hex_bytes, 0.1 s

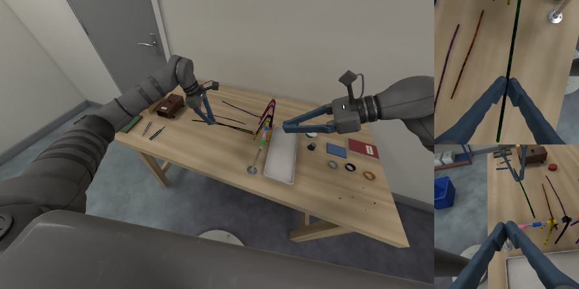R 227 332 330, -73 61 29, 37 0 93, 0. L -28 469 504, 39 92 -4, -27 7 -96, 2. Camera 619, 0 79 61, 100 0 0

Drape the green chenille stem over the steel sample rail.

800800800800800800FFF89D89E732813837849FFA
